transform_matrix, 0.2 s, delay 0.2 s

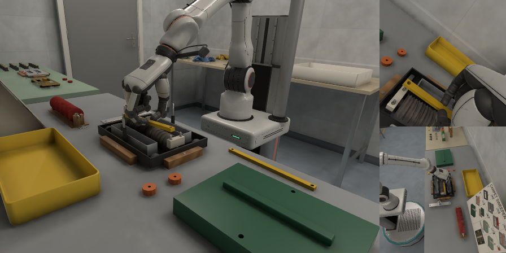R 624 110 886, -2 0 -100, 100 -2 -2, 0, tips 24 51 154, 26 81 156, 10 62 96, -14 57 86, -30 57 78. Camera 1016 686 1145, -65 -67 -35, -73 68 4
matrix: 0.024 1.000 -0.016 0.624 1.000 -0.024 -0.001 0.110 -0.001 -0.016 -1.000 0.886; gripper: 0.000; thumb: 0.024 0.051 0.154; index: 0.026 0.081 0.156; middle: 0.010 0.062 0.096; ring: -0.014 0.057 0.086; little: -0.030 0.057 0.078

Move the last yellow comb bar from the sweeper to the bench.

matrix: 0.023 1.000 -0.017 0.624 1.000 -0.023 0.000 0.111 -0.001 -0.017 -1.000 0.936; thumb: 0.026 0.061 0.150; index: 0.027 0.072 0.152; middle: 0.010 0.063 0.090; ring: -0.014 0.059 0.081; little: -0.031 0.059 0.072
